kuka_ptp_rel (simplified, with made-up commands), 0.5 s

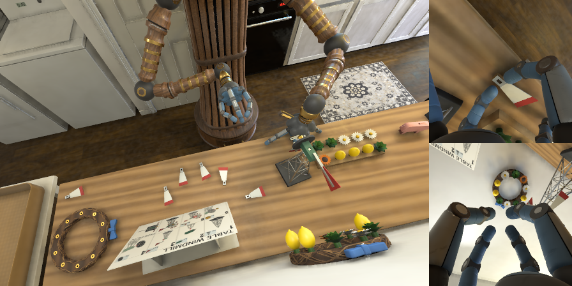R joints 54 48 -122 135 -49 -86 4, 618 -51 1039, 100 6 -1, -5 97 26, 32, tips 0 -26 178, 27 0 179, 0 26 179, -27 0 179. L joints 50 57 -87 98 59 -95 46, 674 226 809, 0 -4 -100, -100 -2 0, 22, tips 0 21 162, 146 0 158, 0 -21 163, -144 0 160. Torso joints 334. Base. Camera 1099 -201 1754, -47 2 -88, 20 98 -9

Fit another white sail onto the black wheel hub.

R: GRIP(32.2)
L: PTP_REL {A1 -0.08, A2 -0.02, A3 0.11, A4 -0.31, A5 0.17, A6 -0.04, A7 -0.20}
L: GRIP(14.5)
L: SET_thumb({thumb_x 0.0, thumb_y -5.1, thumb_z 0.0})
L: SET_middle({middle_x 0.0, middle_y 5.1, middle_z 0.0})
